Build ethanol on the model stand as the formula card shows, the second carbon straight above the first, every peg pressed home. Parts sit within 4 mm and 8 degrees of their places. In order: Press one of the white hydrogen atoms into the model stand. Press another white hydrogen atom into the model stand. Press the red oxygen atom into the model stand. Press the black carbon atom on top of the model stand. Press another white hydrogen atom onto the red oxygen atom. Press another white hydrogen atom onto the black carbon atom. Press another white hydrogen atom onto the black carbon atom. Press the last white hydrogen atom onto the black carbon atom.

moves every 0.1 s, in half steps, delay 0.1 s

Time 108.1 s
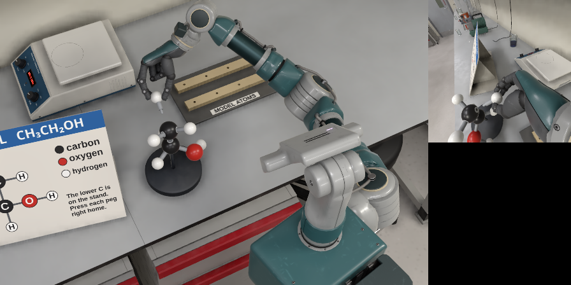C556 R456827503496576435403514522023t514526624i524564626m506565625r490543557l478542551e549819494

R506506487t502511497i499493498r500499501l501500501
R511510476500502500500t502517495i498490497m500494498
R511510474t503521493i498487496m500492497
R509504480t503521494r500501499l500500499
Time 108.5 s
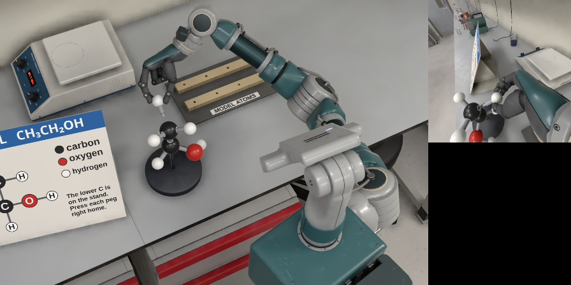C556 R457828500495576435404514523021t514528624i524564626m506564625r490542558l479542552e552822494

R505504485
R502502486i497487496
R504502486r500500499
R504502486
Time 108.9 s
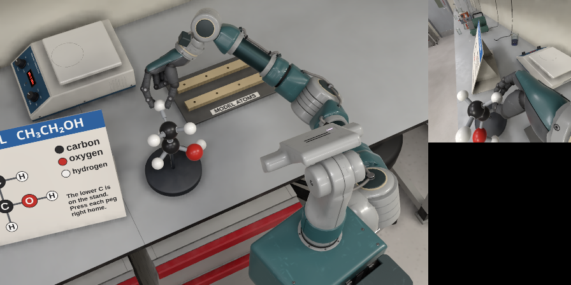C556 R458829498496576435404514523021t514528624i524564626m506564625r490543556l478542551e554823494

hold
hold
hold
R501500494t504529490i497482494m500488496
R503502488t505532488i497481493m499487495
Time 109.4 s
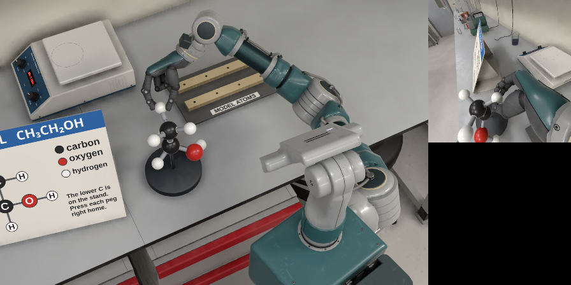C556 R458829497496576435404514523021t514528624i524563626m506564625r490543556l478542551e554824494

R508506477t505532487i496480492m499486494
R510508472
R510508474
Rt506530488i497478492m500484494
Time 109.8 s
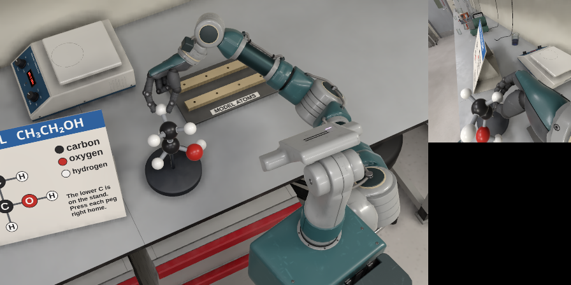C556 R459830496494576435404513524020t513530623i524565626m506566625r490543556l478542551e557825494

hold
R503508484
R500506491
R496504500
